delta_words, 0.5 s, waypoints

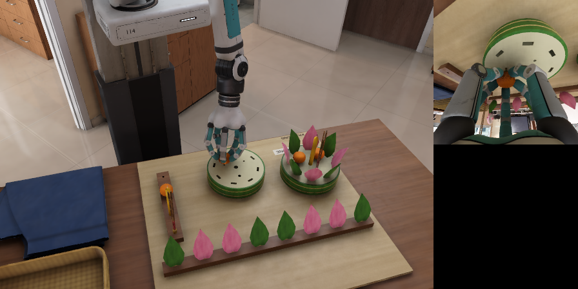R 18 727 770, -7 93 -37, 47 -29 -83, 28, tips 0 -21 146, 21 -7 146, 13 18 146, -14 19 146, -21 -7 147. Base. Camera 818, 0 67 75, 100 1 0

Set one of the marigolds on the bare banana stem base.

R down 10 close 15t500507496i488505494m493489494r508489494l513506493 B500500500
